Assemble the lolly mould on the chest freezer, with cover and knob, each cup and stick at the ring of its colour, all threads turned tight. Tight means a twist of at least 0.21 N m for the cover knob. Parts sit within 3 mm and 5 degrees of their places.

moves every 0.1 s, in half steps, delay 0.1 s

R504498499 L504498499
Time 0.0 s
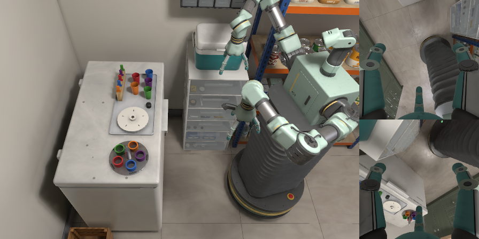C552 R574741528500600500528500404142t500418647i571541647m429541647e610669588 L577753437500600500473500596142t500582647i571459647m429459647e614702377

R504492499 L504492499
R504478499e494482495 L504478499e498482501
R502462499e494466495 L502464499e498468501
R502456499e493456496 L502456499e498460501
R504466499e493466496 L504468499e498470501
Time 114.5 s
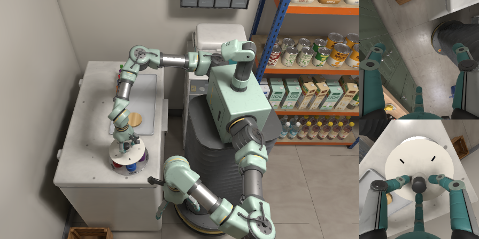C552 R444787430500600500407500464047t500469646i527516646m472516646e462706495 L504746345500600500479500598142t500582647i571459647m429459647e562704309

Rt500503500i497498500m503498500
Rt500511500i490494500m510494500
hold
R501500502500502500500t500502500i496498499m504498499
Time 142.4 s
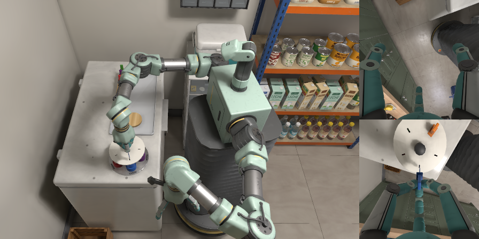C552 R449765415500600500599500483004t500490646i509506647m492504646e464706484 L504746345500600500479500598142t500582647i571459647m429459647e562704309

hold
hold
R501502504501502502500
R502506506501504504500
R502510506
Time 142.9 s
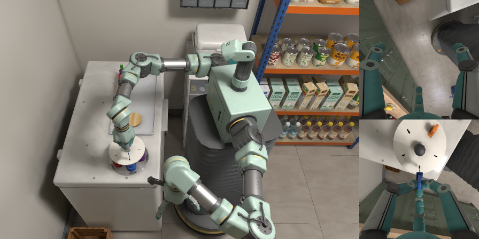C552 R449766415500600500598500482004t500490646i509506647m492504646e464706484 L504746345500600500479500598142t500582647i571459647m429459647e562704309

R501510504
R501508504t499508496m506498497
R503504503498502501500
R503502503
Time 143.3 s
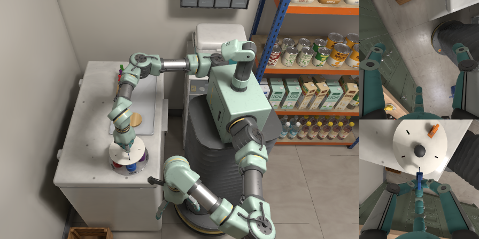C552 R449768415499600501598501481004t500490646i509506647m492505646e463707484 L504746345500600500479500598142t500582647i571459647m429459647e562704309

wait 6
R502498501
hold
hold
hold
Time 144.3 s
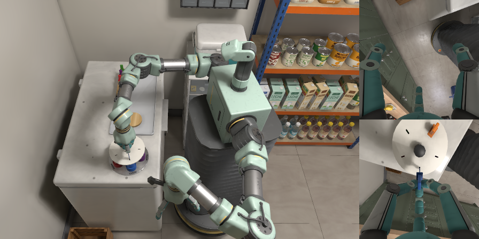C552 R449768415499600500598501480004t500490646i509506647m492505646e463707485 L504746345500600500479500598142t500582647i571459647m429459647e562704309

R502500501
R502504501
R502508501
R502510501
R503510503
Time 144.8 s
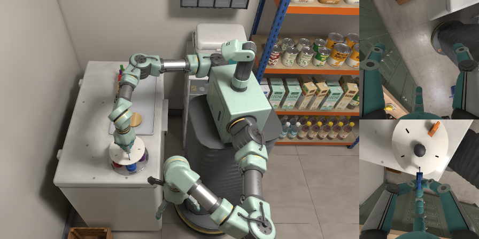C552 R449769415499600500598501480004t500490646i509506647m492505646e463708485 L504746345500600500479500598142t500582647i571459647m429459647e562704309

R503510503
R503506503
hold
hold
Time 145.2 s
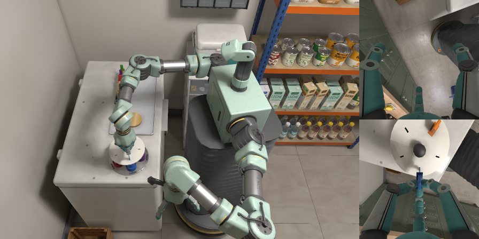C552 R449771415499600500598501480004t500490646i509506647m492505646e463710485 L504746345500600500479500598142t500582647i571459647m429459647e562704309

hold
R501512502
R501528502
R501546502
R501554504
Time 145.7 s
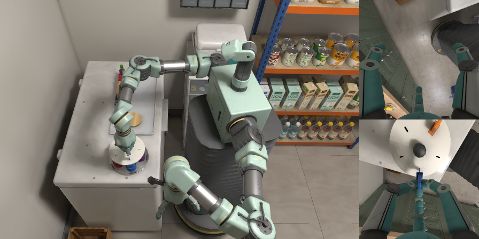C552 R449774415499600500598501480004t500490646i509506647m492505646e463711484 L504746345500600500479500598142t500582647i571459647m429459647e562704309

R503554503
R503550503
R502536501
R501524502
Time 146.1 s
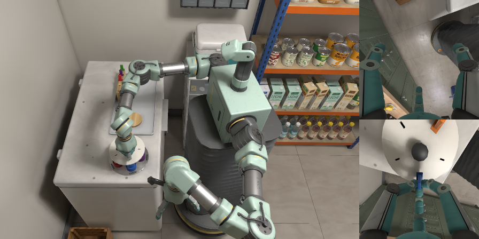C552 R449783415499600500598501480004t500490646i509506647m492505646e462717484 L504746345500600500479500598142t500582647i571459647m429459647e562704309

hold
hold
R503498503
hold
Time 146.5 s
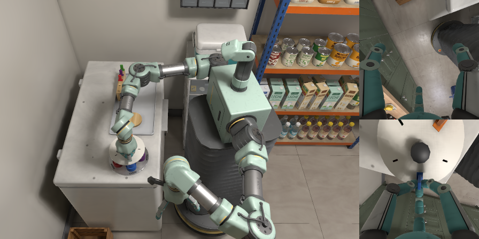C552 R449787415499600500598501480004t500490646i509506647m492505646e462720484 L504746345500600500479500598142t500582647i571459647m429459647e562704309

hold
Rt499504498i495495497m503499499
Rt500500501i499500500m501500500
Rt500498500i501501500m499501500
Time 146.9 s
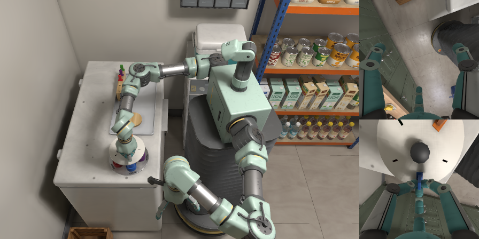C552 R449787415499600500598501480004t500490646i509506647m492505646e462720484 L504746345500600500479500598142t500582647i571459647m429459647e562704309

Rt500497500i502501500m498501500
R501488504t500496499i503501499m497502499
R502474506t500493500i507503500m493504500
R498454515500494500500t500489500i510505500m489506500
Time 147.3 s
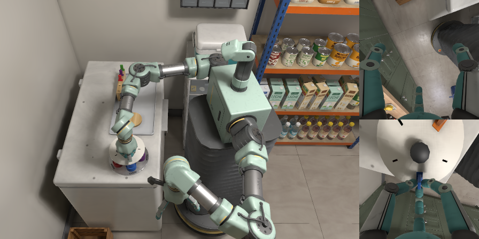C552 R449787415499600500598501480009t500487647i511507647m490506646e462720484 L504746345500600500479500598142t500582647i571459647m429459647e562704309

R495442533500488500500
R487442568500480500500
R482454601500476500500
R476470626502472499500
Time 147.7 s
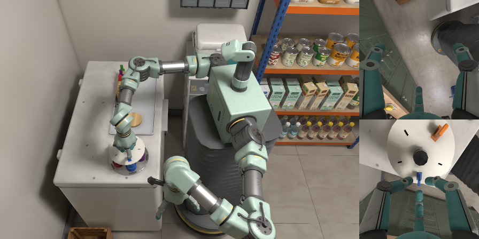C552 R448778419498600500599502487031t500476647i520512647m481511646e462713489 L504746345500600500479500598142t500582647i571459647m429459647e562704309

R474482633502468499500i501500500e498488613
R474492633502466499500
R476498632500464500500
R476502632500464500500
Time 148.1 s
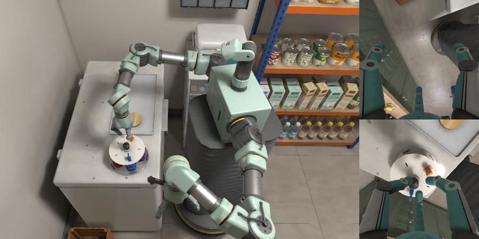C552 R443774442498600500600501505032t500476647i521512647m480512646e461710510 L504746346500600500479500598142t500582647i571459647m429459647e562704309

R476504632501462498500
R474506633502462499500
R474506633502460499500
R474504633500460500500
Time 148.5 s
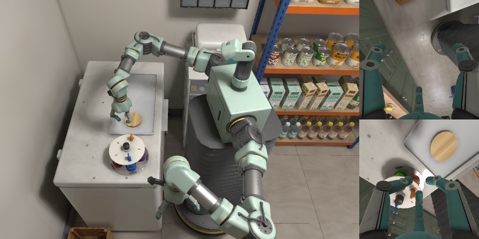C552 R439775465499600500596501528032t500476647i521512647m480512646e465709531 L504746345500600500479500598142t500582647i571459647m429459647e562704309

R473504631500460500500
R474506633500460500500
R474506633500460500500
R476506632502460499500
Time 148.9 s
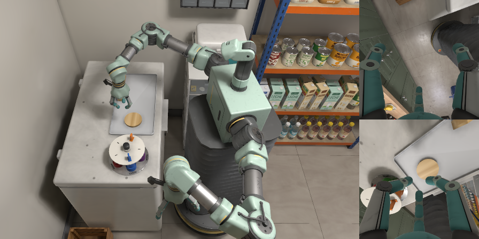C552 R434776486499600500588501548032t500476647i521512647m480512646e473709548 L504746345500600500479500598142t500582647i571459647m429459647e562704309

R473504631502460499500
R473504631502462499500
R473504631500464500500
R475506630500466500500
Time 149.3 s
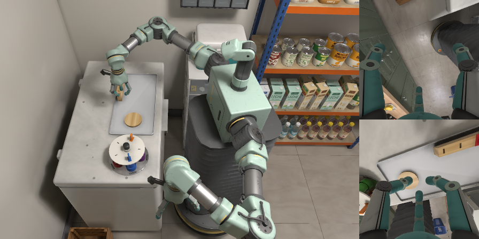C552 R429778512500600500572500570032t500476647i521512647m480512646e481709560 L504746346500600500479500598142t500582647i571459647m429459647e562704309

R475504630500468500500
R475504630500470500500
R475504628500472500500
R479504614502480499500
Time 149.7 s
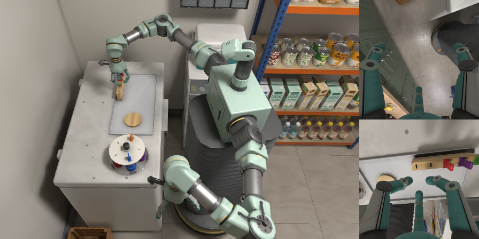C552 R424779535500600499556500583032t500476647i521512647m480512646e487711567 L504746346500600500479500598142t500582647i571459647m429459647e562704309

R483506592502488501500
R490512557
R497520526
R501516504
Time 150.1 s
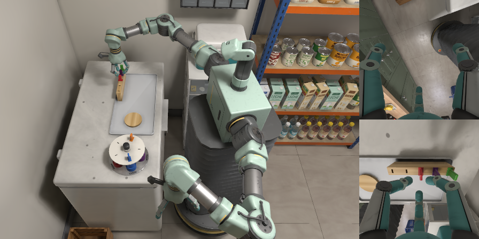C552 R421781553500600500549500587032t500476647i521512647m480512646e489712570 L504746346500600500479500598142t500582647i571459647m429459647e562704309

R503506497500500500500
hold
R502496499
hold
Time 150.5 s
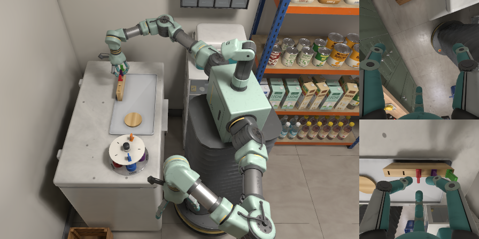C552 R421783554500600500548500588032t500476647i521512647m480512646e489713570 L504746346500600500479500598142t500582647i571459647m429459647e562704309

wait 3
R503498497
hold
hold
R501496498
hold
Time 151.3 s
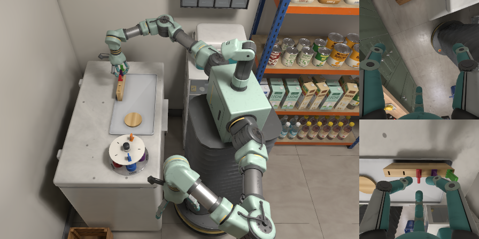C552 R421783553500600500548500588032t500476647i521512647m480512646e489713570 L504746346500600500479500598142t500582647i571459647m429459647e562704309

hold
hold
R504506501500502500500t500505500i495497500m504498501
R504516501
R504524499500504500500t500505500i495497500m504498500
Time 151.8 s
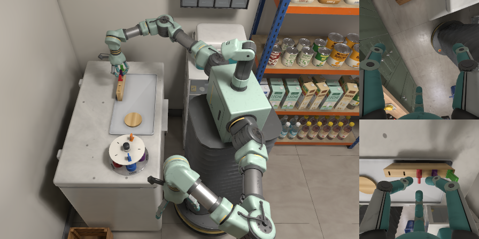C552 R421784553500600500549500587028t500478647i519511647m481511647e489713569 L504746346500600500479500598142t500582647i571459647m429459647e562704309

R504524499t500505500i495497500m505497500
R504520499t500505500i495497500m505497500
R502514499t500505500i495497500m505497500
R502508499t500505500i495497500m505497500
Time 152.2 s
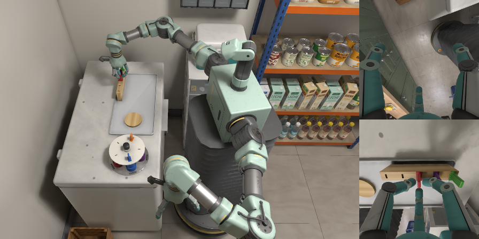C552 R421789553500600500550500587015t500484647i513508647m486508647e488715569 L504746346500600500479500598142t500582647i571459647m429459647e562704309

R502506499t500505500i495497500m505497500
Rt500505500i495497500m505497500
Rt500501500i498498499m502499499
Rt500505497i493495495m507496495
Rt500509495i488492492m512493492
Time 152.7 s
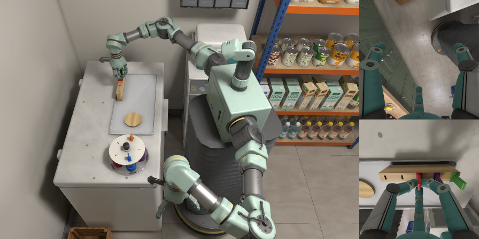C552 R421790553500600500550500587007t500489648i510506648m490506648e488716569 L504746346500600500479500598142t500582647i571459647m429459647e562704309

Rt500511493i485491490m514492491
R502494499
R504478499m512493492
R504456499t500510495
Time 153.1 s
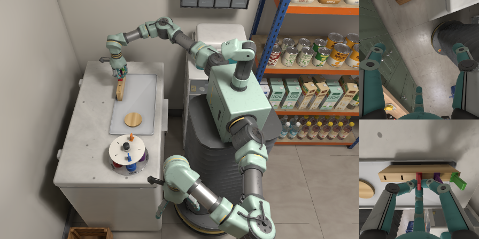C552 R421790553500600500550500587004t500490646i509505646m492505646e488716569 L504746346500600500479500598142t500582647i571459647m429459647e562704309

R504428499i487492491
R503410495
R506410469
R508424435
